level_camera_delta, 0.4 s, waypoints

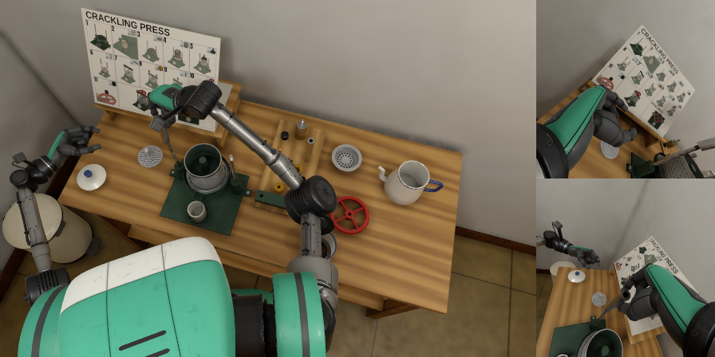R -265 833 517, -27 96 -4, -68 -16 72, 7, tips 16 32 124, 18 62 126, 7 45 63, -10 43 56, -22 42 51. L -509 1009 562, 96 14 22, 23 0 -97, 24, tips 15 -20 124, 15 -73 126, 6 -44 74, -10 -40 66, -22 -39 59. Base. Camera 1202, 0 92 40, 100 0 0

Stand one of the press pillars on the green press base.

R489506507489500487493t504518494i501480492m500500500r500500500l501499500 L500500500500500500501t500500500i500501500m500500500r500500500l500500500 B500500500
